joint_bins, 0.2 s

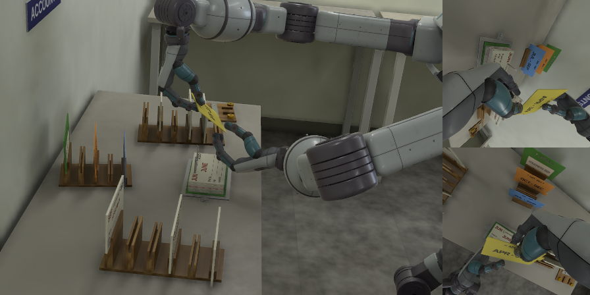R joints 116 22 -76 67 88 -106 46, 798 -55 223, -70 0 -71, 71 0 -70, 0, tips 13 50 151, 33 62 153, 5 67 154. L joints 110 34 -118 121 -27 -66 -90, 717 -53 145, 67 -59 44, -58 -5 81, 22, tips 21 -37 154, 30 -79 155, 6 -80 155. Torso joints 406. Base. Camera 710 1671 907, 1 -91 -42, -100 -5 8

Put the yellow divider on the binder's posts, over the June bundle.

128 128 128 128 128 128 128 0 129 128 128 128 127 128 128 127 128 131 129 131 124 128 133 129 46 128 128 128 128 128 128 128 128 128 128 128 128 128
